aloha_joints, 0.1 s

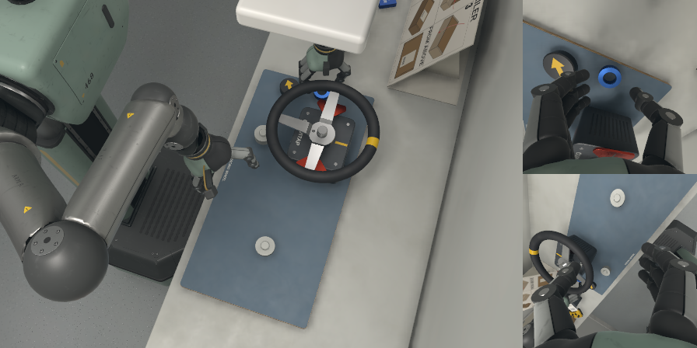R joints 118 32 -108 138 -69 -3 -18, 417 -90 264, 27 11 -96, -80 -52 -29, 89, tips 0 -54 145, 23 53 147, 0 53 147, -23 53 147. L joints 98 47 -125 99 -57 1 -20, 519 292 76, 3 -5 -100, 95 32 1, 60, tips 0 39 145, 23 -37 147, 0 -38 147, -23 -38 146. Torso joints 815. Base. Camera 657 -436 1283, -16 33 -93, 94 32 -5
[1.707, 0.822, -2.182, 1.734, -0.997, 0.018, -0.355, 0.47, 0.000, 0.039, 0.145, 0.023, -0.037, 0.147, 0.000, -0.038, 0.147, -0.023, -0.038, 0.146, 2.052, 0.560, -1.881, 2.410, -1.199, -0.060, -0.309, 0.71, 0.000, -0.054, 0.145, 0.023, 0.053, 0.147, 0.000, 0.053, 0.147, -0.023, 0.053, 0.147, 0.815, 0.000, 0.000, 0.000]

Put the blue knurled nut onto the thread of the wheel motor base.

[1.684, 0.816, -2.184, 1.718, -0.979, 0.009, -0.363, 0.42, 0.000, 0.035, 0.145, 0.023, -0.033, 0.147, 0.000, -0.034, 0.147, -0.023, -0.034, 0.146, 2.052, 0.560, -1.881, 2.410, -1.199, -0.060, -0.309, 0.71, 0.000, -0.055, 0.145, 0.023, 0.053, 0.147, 0.000, 0.053, 0.147, -0.023, 0.053, 0.147, 0.815, 0.000, 0.000, 0.000]
